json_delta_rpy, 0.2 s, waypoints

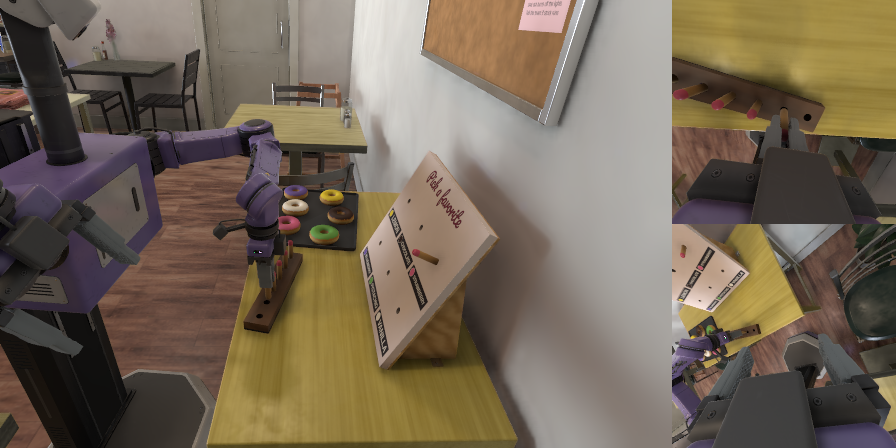R 340 -394 372, 36 32 -88, -20 -89 -40, 94. L 431 2 93, 3 0 -100, -2 -100 0, 12. Camera 594 -702 658, -2 87 -50, 100 5 5

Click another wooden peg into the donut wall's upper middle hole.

{"right": {"position": {"x": -0.1, "y": -0.1, "z": 0.0}}, "left": {"position": {"x": 24.3, "y": 4.5, "z": 36.1}, "rotation": {"roll": 0.5, "pitch": -9.8, "yaw": 0.9}, "grip": 0.00}}
